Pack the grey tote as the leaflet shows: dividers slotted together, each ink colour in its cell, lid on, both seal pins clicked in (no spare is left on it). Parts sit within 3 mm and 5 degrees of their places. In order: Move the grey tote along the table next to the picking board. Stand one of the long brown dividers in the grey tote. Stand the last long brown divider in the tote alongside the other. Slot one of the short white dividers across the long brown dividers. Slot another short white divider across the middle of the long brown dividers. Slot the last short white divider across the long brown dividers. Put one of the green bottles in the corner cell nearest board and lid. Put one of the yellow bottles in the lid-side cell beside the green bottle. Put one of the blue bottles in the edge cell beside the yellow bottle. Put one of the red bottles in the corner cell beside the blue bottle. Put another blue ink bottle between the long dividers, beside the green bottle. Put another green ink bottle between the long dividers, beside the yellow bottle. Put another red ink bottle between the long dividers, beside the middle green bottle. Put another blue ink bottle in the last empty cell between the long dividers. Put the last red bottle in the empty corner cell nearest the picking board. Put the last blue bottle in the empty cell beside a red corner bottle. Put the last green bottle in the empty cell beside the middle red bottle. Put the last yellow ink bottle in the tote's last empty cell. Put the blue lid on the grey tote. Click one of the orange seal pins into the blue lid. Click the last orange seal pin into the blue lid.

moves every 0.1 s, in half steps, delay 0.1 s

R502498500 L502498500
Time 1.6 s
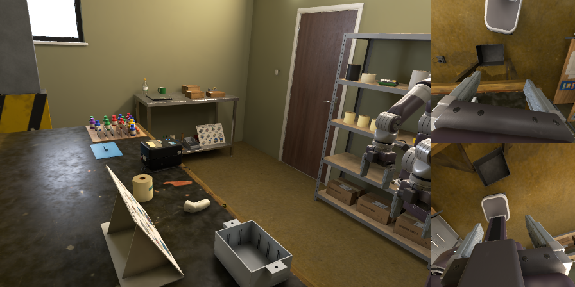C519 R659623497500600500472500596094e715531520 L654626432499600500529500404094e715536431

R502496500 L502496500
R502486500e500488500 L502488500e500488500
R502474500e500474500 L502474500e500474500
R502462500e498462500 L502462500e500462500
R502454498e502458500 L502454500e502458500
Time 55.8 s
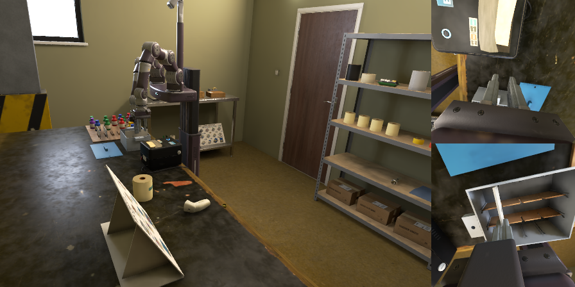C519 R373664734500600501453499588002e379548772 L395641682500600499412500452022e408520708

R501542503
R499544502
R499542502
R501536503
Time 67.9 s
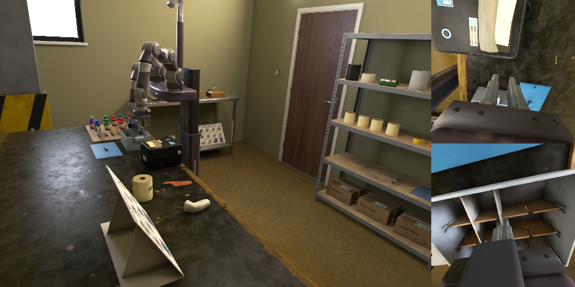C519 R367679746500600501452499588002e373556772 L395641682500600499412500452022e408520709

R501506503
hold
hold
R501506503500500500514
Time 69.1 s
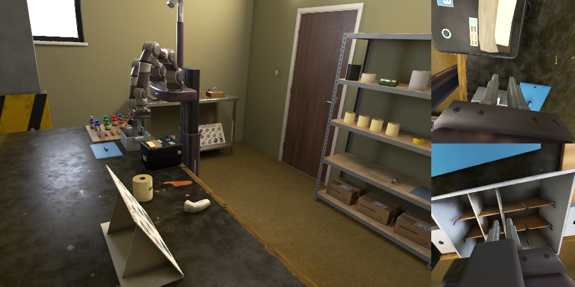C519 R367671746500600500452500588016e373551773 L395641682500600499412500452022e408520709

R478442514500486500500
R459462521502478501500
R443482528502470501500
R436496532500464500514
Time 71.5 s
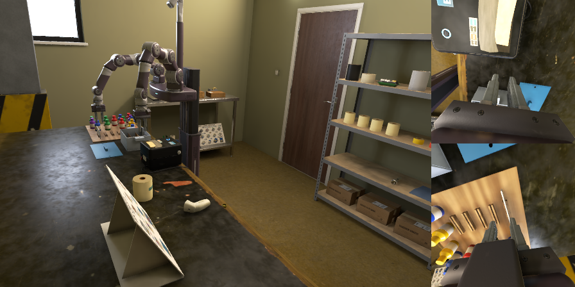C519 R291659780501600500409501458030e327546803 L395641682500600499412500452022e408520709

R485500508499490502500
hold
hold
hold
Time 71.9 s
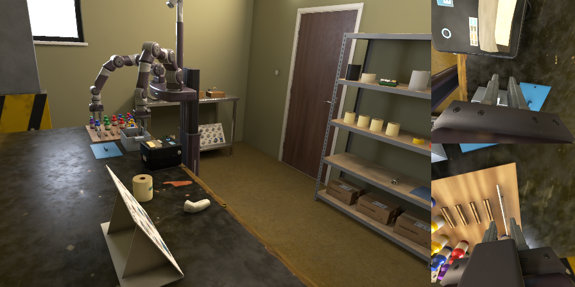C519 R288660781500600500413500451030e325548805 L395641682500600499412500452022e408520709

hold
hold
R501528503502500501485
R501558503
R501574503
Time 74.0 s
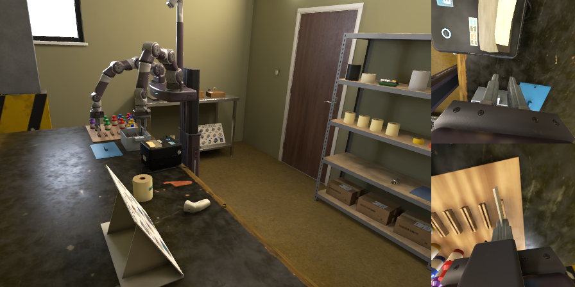C519 R288669781499600501413500451002e324556804 L395641682500600499412500452022e408520709

R515412500501502498500
R527438495500514500500
R537464491498526499500
R551486486498534499500
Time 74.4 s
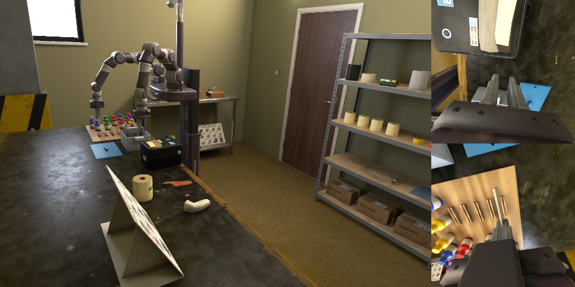C519 R290652780499600500411499455002e328540805 L395641682500600499413500452022e408520709

R556496484496536498500
R561500482496538498500
R563500483496538500500
R563500483497538501500
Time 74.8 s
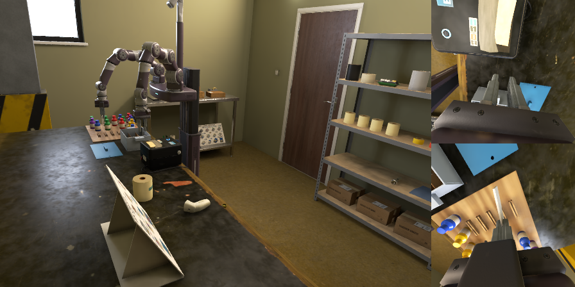C519 R301650776499600499402498479002e333535802 L395641682500600499412500452022e408520709

R563500483496538500500
R563500483496538498500
R561500482496538498500
R563502483496538498500
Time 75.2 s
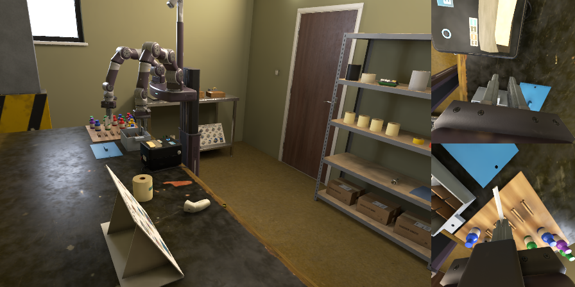C519 R314650772497600497400497507002e340531798 L395641682500600499412500452022e408520709

R561500482496538500500
R562500485497536501500
R560500484497536501500
R562502485496538498500
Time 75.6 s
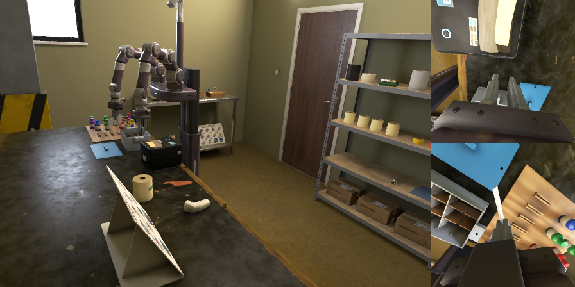C519 R327651768495600496406497534002e348529794 L395641682500600499412500452022e408520709

R561500482496538500500
R563500483496538500500
R563502483496538500500
R562500485496540498500
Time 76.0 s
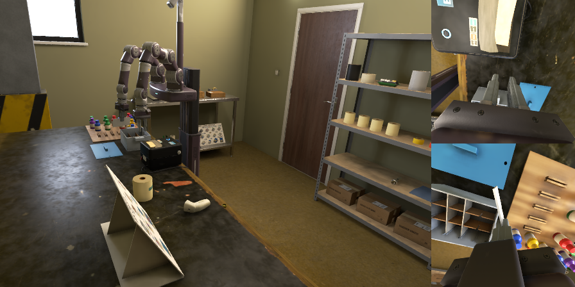C519 R340651764493600495418497558002e357529790 L395641682500600499412500452022e408520709

R562500485496540498500
R562500485496538500500
R560500484496536500500
R550498488498530499500
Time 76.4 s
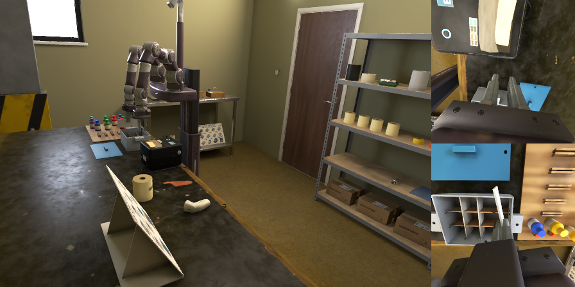C519 R352652760491600495438499578002e367529788 L395641682500600499412500452022e408520709

R536496493498522499500
R521498497498514499500
R509500500
R503502504
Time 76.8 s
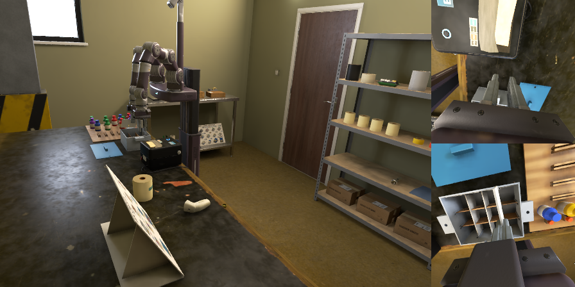C519 R360651757490599495452500588002e373530787 L395641682500600499412500452022e408520709

hold
R501500503
hold
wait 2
R501506503
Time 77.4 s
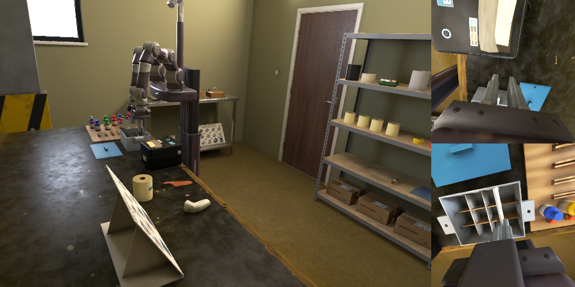C519 R361652757491599495452500588002e373530787 L395641682500600499413500452022e408520709

R501514503
R500518504
R502516505
R505512504497500501500
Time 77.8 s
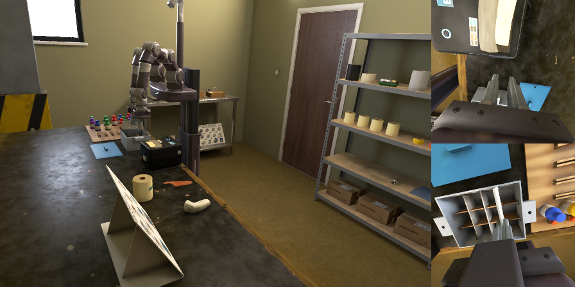C519 R361655758491599495453500588002e373532786 L395641682500600499412500452022e408520709

R506510505
R505508504503500495500
R501512503507500490500
R497516501508500488500
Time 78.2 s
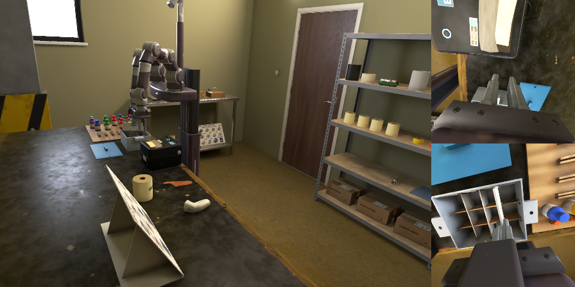C519 R361657758493600496452500588002e373534785 L395641682500600499412499452022e408520709

R497518501505500489500
R497520501502500490500
R499522502
R500526504
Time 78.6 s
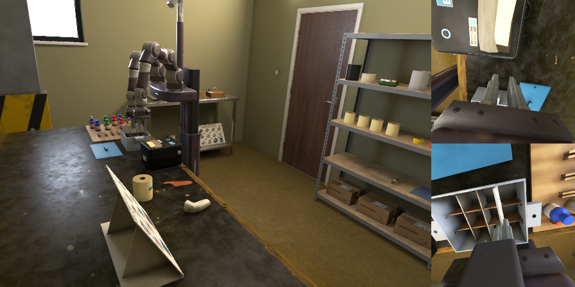C519 R361662757500600500453500588002e369538781 L395641682500600499412500452022e408520709

R501530503
R499538502
R499544502
R501544503
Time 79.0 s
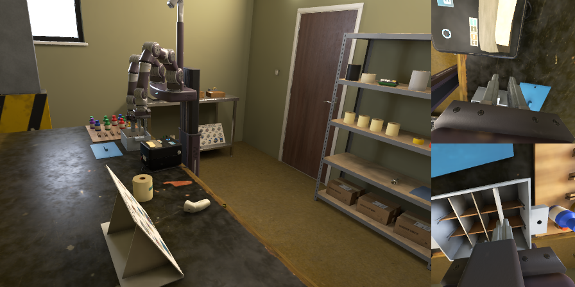C519 R360669758500600500453500588002e368544780 L395641682500600499412500452022e408520709

R501542503e494538480 Le502502501
R501534503
R501528503
R500518500
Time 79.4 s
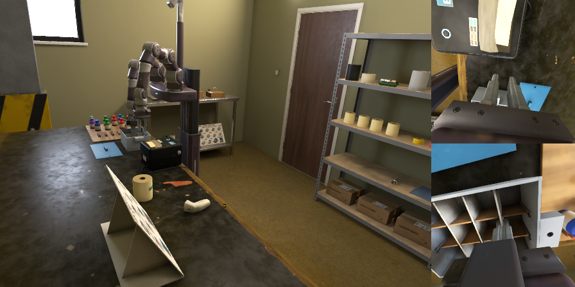C519 R360678758500600500453500588002e367552776 L395641682500600499412500452022e408521709

R501512503
hold
hold
R501504503500500500514
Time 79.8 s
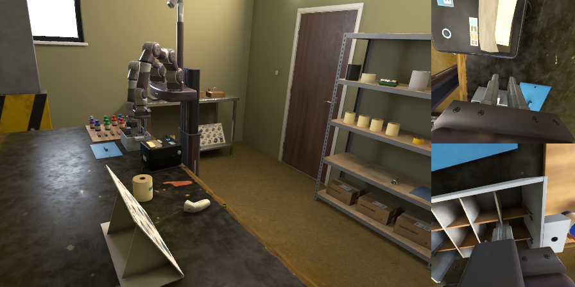C519 R360680757501600500453500588002e366554776 L395641682500600499412500452022e408521709

hold
hold
hold
R501494503
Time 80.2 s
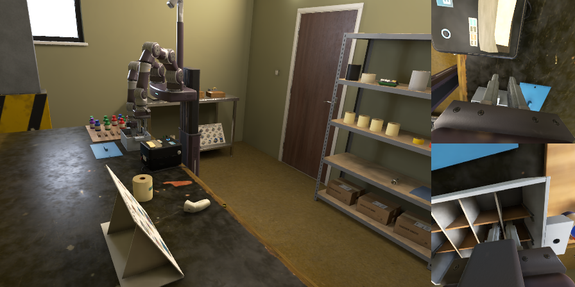C519 R360680757501600501453500588016e366555776 L395641682500600499412500452022e408521709

R501468503
R501440503
R501424503
R499422506500498500500
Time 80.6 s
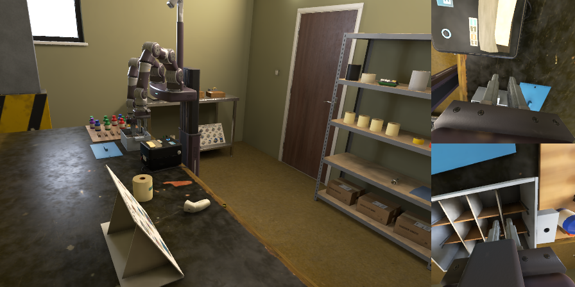C519 R361672757501600500453500588016e367549777 L395641682500600499412500452022e408521709

R485434517500490500500
R470452530500482500500
R455474545502472501500
R446490554502464501530
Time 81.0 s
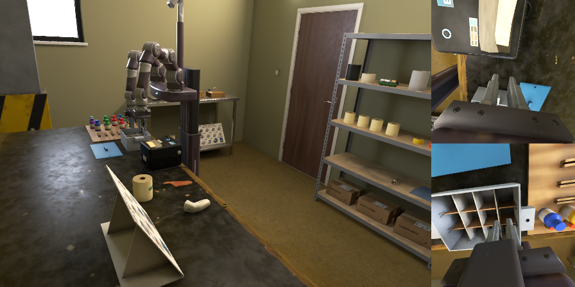C519 R357660761501600499445501583016e365537781 L395641682500600499412500452022e408521709

R442498559502460501500
R439500560500462500500
R439500560500462500500
R439500560502460501500
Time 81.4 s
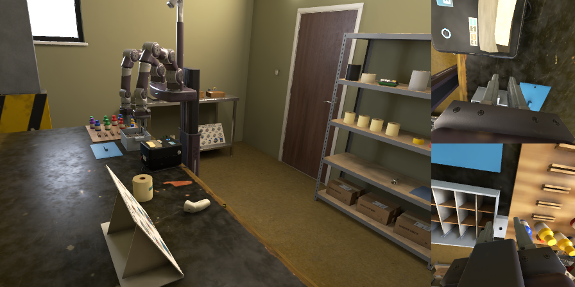C519 R344660772501600500424501565046e355535788 L395641682500600499412500452022e408521709

R441500561501460503500
R441500561501462503500
R439498560501462503500
R438500562502460501500
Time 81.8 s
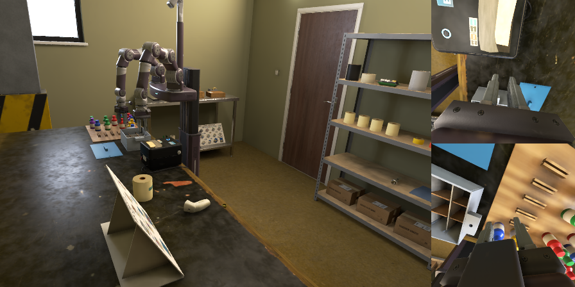C519 R332660784501600500409501541046e345535796 L395641682500600499413500452022e408521709

R439500560500460500500
R439500560500462500500
R439498560501462503500
R439498560501460503500
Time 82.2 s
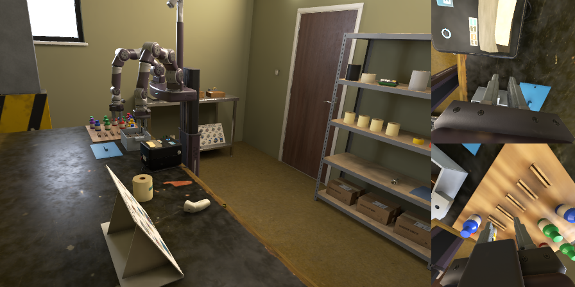C519 R319661796501600500401501514046e335535806 L395641682500600499412500452022e408521709

R439498560502460501500
R439500560502462501500
R439500560501462503500
R439500560499460502500
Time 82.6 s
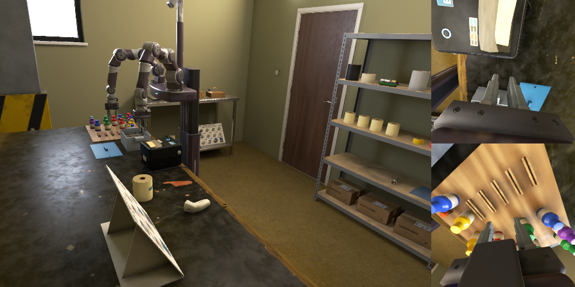C519 R307661807501600500401501486046e327536816 L395641682500600499412500452022e408521709

R439500560500460500500
R440498558502462501500
R450498550501468503500
R462496539501476503500
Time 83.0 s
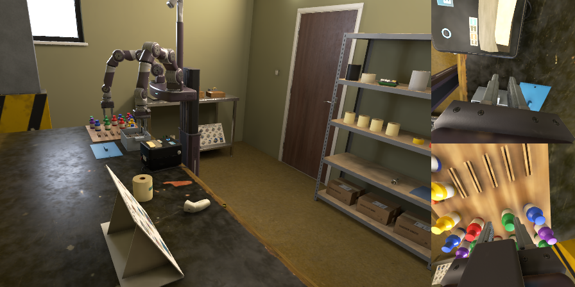C519 R294661819501600500409501460046e321538826 L395641682500600499412500452022e408521709

R480498524502486501500
R494500508
hold
hold
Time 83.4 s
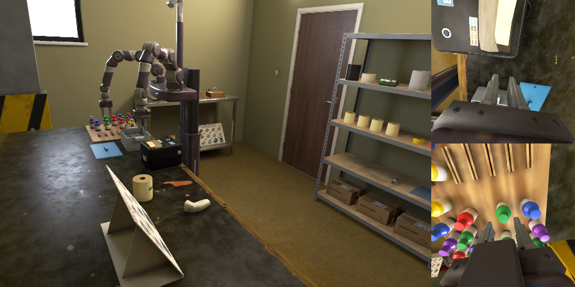C519 R291661823501600500412501452046e319540830 L395641682500600499413500452022e408521709

hold
hold
R502520501497500501496
R501540498
R500544500
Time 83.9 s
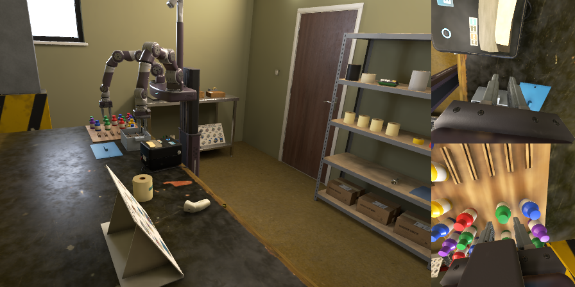C519 R290662823500600500412500452042e319541829 L395641682500600499412500452022e408521709

R500534500
R502518501
hold
hold
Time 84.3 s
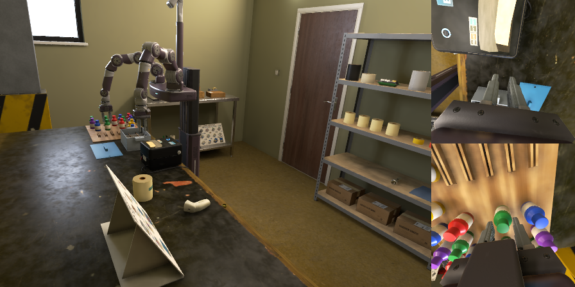C519 R290670822501600500412500452042e317548829 L395641682500600499412500452022e408521709

R501498503500498500460
R501500503500498500460
R502500501500500500470
hold
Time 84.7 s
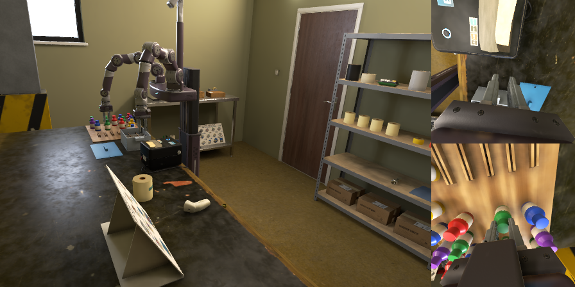C519 R290670822500600500413500451025e317548829 L395641682500600499413500452022e408521709

R502496501
R501476503
R501450503
R504420502
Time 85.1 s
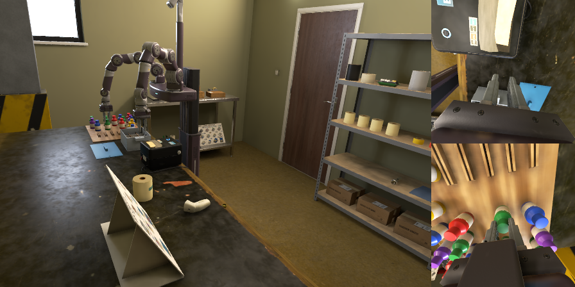C519 R290668822500600500413500451025e318546829 L395641682500600499412500452022e408521709

R505402498
R514398489
R525410474
R546444449
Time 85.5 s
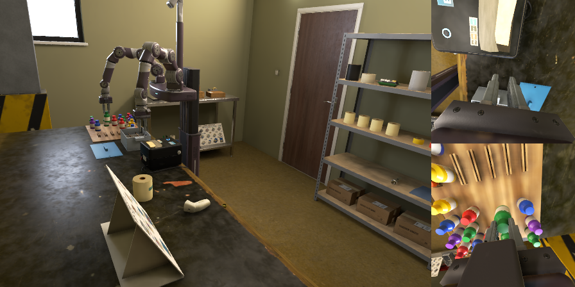C519 R291650821500600500413500452025e323530830 L395641682500600499413500452022e408521709

R563478428
R571496419
R574500418
R574502418
